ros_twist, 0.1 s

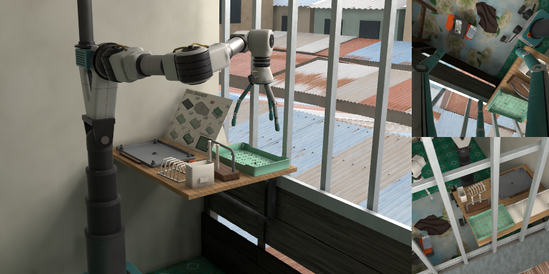R 454 -425 318, 1 -2 -100, 0 100 -2, 175, tips 0 -96 200, 83 48 200, -83 48 200. Base. Camera -618 -1879 751, 49 83 -26, 86 -50 0

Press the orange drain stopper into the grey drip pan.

twist: {linear: {x: -0.002, y: 0.009, z: 0.004}, angular: {x: 0.00, y: 0.00, z: 0.00}}
gripper: {position: 0.175}
thumb: {thumb_x: 0.000, thumb_y: 0.000, thumb_z: 0.000}
index: {index_x: 0.000, index_y: 0.000, index_z: 0.000}
middle: {middle_x: 0.000, middle_y: 0.000, middle_z: 0.000}
cmd_vel: {linear: {x: -0.058, y: 0.276}, angular: {z: 0.00}}
